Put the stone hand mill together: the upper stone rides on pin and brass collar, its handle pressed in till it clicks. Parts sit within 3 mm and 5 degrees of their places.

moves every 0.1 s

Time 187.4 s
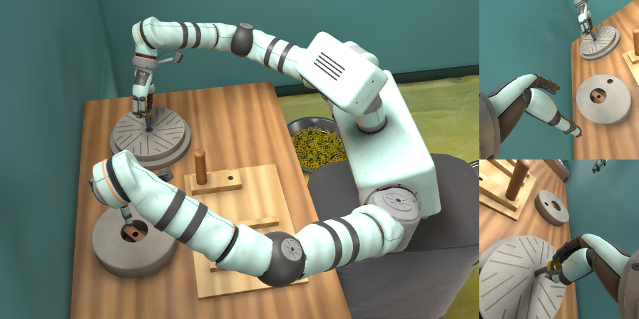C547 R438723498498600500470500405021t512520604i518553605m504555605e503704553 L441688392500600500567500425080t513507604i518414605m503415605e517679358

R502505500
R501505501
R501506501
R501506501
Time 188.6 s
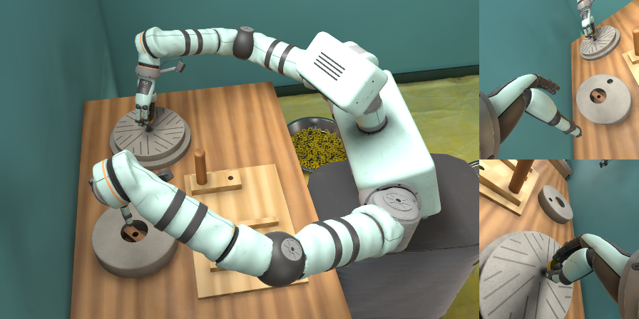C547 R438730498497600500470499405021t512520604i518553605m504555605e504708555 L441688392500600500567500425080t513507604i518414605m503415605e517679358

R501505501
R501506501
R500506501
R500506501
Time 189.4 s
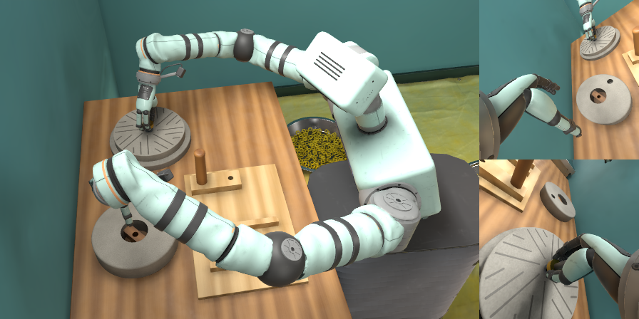C547 R438734498497600500470499405021t512520604i518553605m504555605e505710555 L441688392500600500567500425080t513507604i518414605m503415605e517679358

R501506501
R501506501
R501506501
R501506501
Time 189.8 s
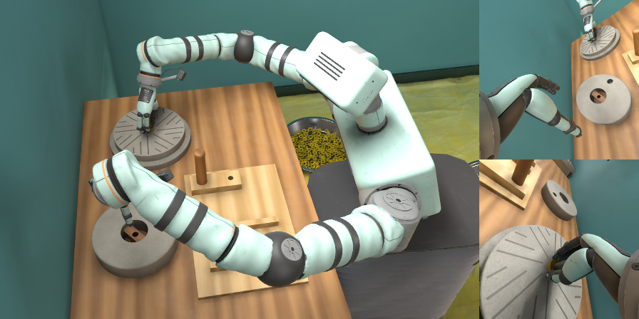C547 R438737498497600500470499405021t512520604i518553605m504555605e505712556 L441688392500600500567500425080t513507604i518414605m503415605e517679358

R501505501
hold
hold
Rt501506499i500498499m500496498
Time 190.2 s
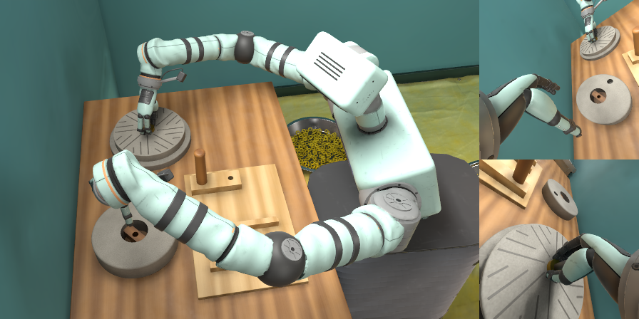C547 R438738498497600500470499405021t512520604i518553605m504555605e505712556 L441688392500600500567500425080t513507604i518414605m503415605e517679358

Rt500502500i500499500m500499500
Rt500499500i500501500m500501500
Rt500498500i500501500m500501500
R501502501t500498500i500502500m500502500
Rt500497500i500503500m500502500
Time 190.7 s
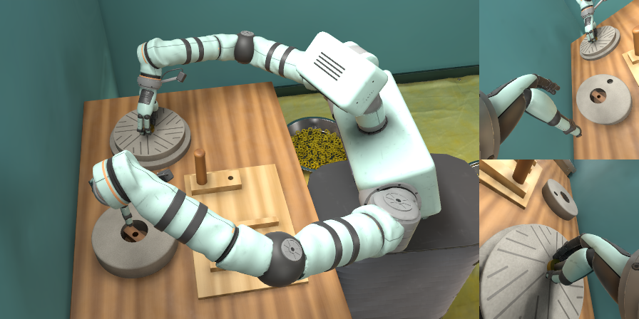C547 R438738497497600500470499405024t512519604i518554605m504557605e505712556 L441688392500600500567500425080t513507604i518414605m503415605e517679358

Rt500493500i500508500m500507500
Rt501489500i500510500m500511499
Rt501488500i500509500m500511499
Rt501490500i500507500m500506500
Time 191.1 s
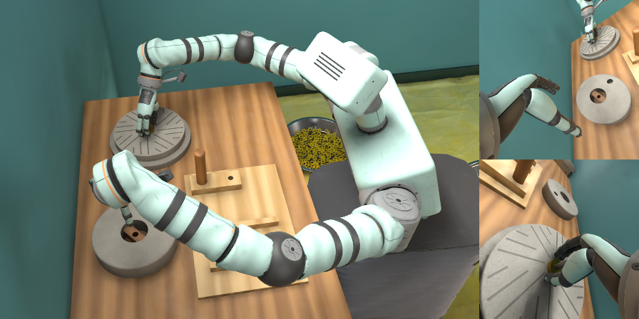C547 R438738497497600500470499405040t512512604i518563605m504566605e505712556 L441688392500600500567500425080t513507604i518414605m503415605e517679358

Rt501493500i500506500m500500501
R500501501i500505501
Rt500501500i500502500
Rt500507500i500497500m500500499
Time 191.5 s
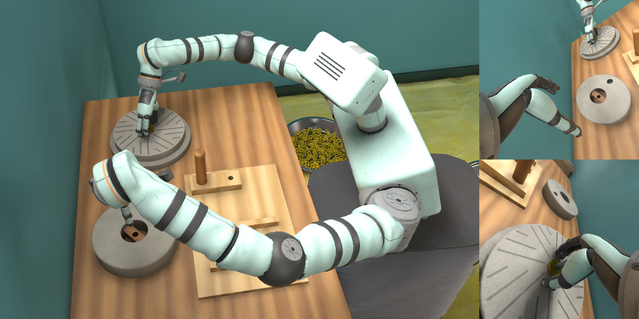C547 R438738497497600500470499405050t513506604i518569605m504568606e505712555 L441688392500600500567500425080t513507604i518414605m503415605e517679358

Rt500512500i500493500m500498500
Rt500514499i500492499m500497499
Rt500513499i500493499
R501500501t500507500i500497500m500497500 L501501501
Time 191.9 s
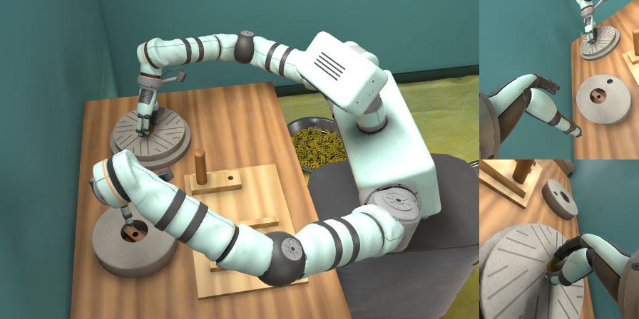C547 R438738498497600500470499405032t513518604i518561604m504565605e505712556 L441688392500600500567500425080t513507604i518414605m503415605e517679358

R501492501t500494501i500505501m500501501 L501504502500502501500
R501481500t500490501i500506501 L501508502500504501500
R501479500t500492500 L501509502500505501500
Rt500497500
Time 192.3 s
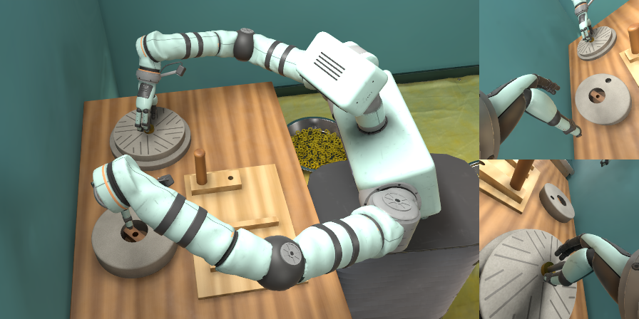C547 R438732497497600500470499405040t513513605i518565605m504566606e504709555 L441691392499600500563501422080t513507604i518414605m503415605e516681357

R500498502 L501502502
hold
hold
R501504501 L501498500500499500500
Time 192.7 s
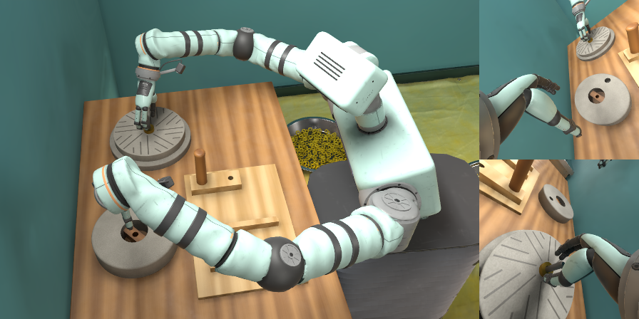C547 R438731498497600500470499405041t513512605i518566605m504566606e504709555 L441691392498600500562501422080t513507604i518414605m503415605e516681357

R501505501 L501497500
R501492501 L500505502499503501500
R501475500 L500514504499509502500
R501466499 L500520504500512503500
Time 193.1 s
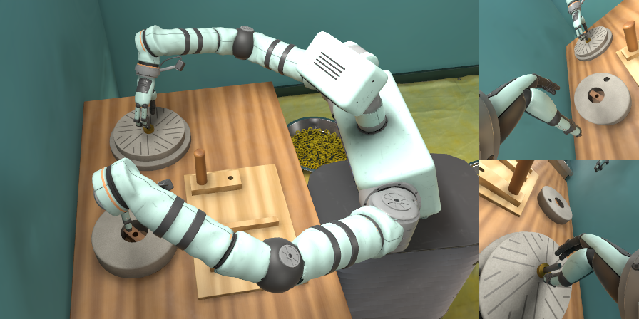C547 R438727498497600500470499405041t513512605i518566605m504566606e504707554 L441693393497600499558501418080t513507604i518414605m503415605e516683357

R501466495t500498500i500502500m500502500 L500522504500513503500
R501478477500497501500t500492500i500508500m500508500 L500522504500514503500
R501492458499493503500t500487500i500513500m500513500 L500522504500514503500
R501501449499492504500t500483500i500517500m500517500 L500522504500514503500
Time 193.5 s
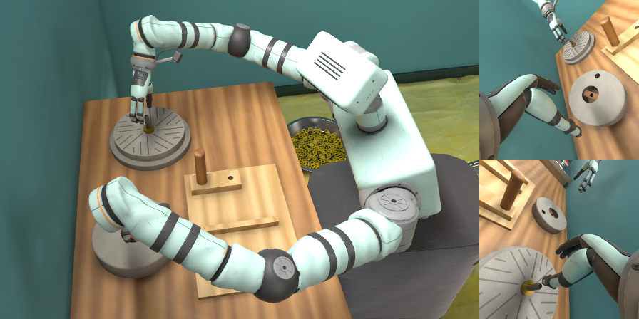C547 R438717487495600500475498403054t513506605i518573606m504573606e500702547 L440703394492600501540504408080t513507604i518414605m503415605e514690355

R501504448499492503500i500511500 L500521504500514503500
R501505448499492503500i500507499 L500520504500514503500
R502506448499493504500i500502500 L500519503500514504500
R502505448499493504500 L500519503499513504500
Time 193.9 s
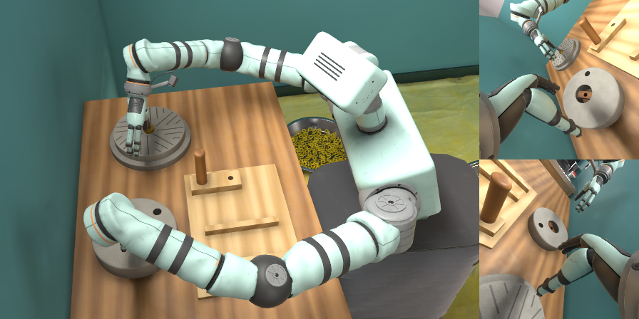C547 R438718464491600498486497401079t513493604i518585605m504585606e493703532 L440712395487599503519506402080t513507604i518414605m503415605e513696356

R501506448499492504500 L501520503499513503500
R501508448499491504500 L501523504500511502500
R501512450499491504500 L500528504500507501500
R501519456498494503500 L500529503500503501500
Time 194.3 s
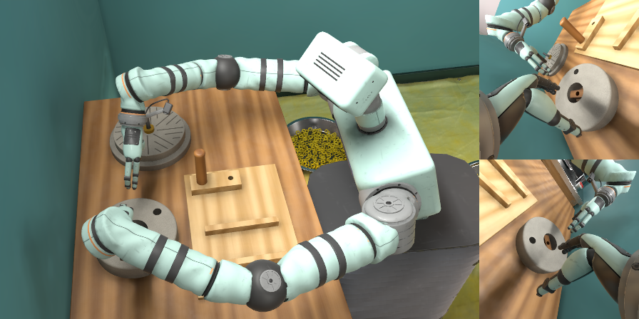C547 R438722440487599496500496400079t513493604i518585606m504585606e490704513 L439722396485599505503505400080t513507604i518414605m503415605e511702357

R501525465498496503500 L500528503
R501524480499498502500 L500521502e502508496
R501519494 L501513502
R501511500 L502507502
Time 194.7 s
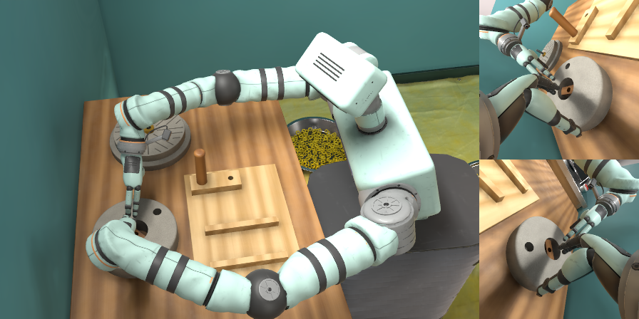C547 R438731430485599495504495400079t513493604i518585606m504585606e491709505 L439731397484599505502506400080t513507604i518414605m503415605e512706356

R500505501 L501503501
hold
R501501501
L501501501
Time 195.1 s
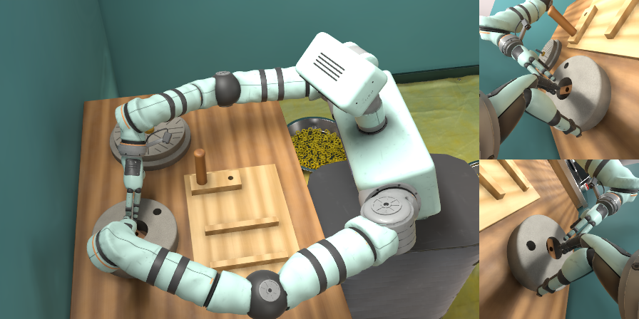C547 R438733430485599494504495400079t513493604i518585606m504585606e491710505 L439732397484599505502506400080t513507604i518414605m503415605e512707356

hold
hold
hold
R501508501t500501501i500501500e500500501 L501507501t500499500i500501500m500501500
R501515502t500506502i500498501m500499500 L501514501499501500500
